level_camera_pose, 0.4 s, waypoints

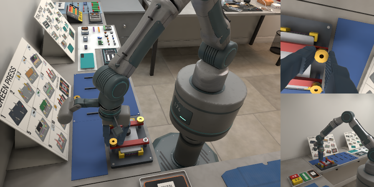R -67 594 451, -4 100 -1, -99 -4 -10, 25. Base. Camera 657, 4 64 77, 100 -6 0
R483648363496600499401496490025 B500500500

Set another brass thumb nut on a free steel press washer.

R484649364496600501403496524017
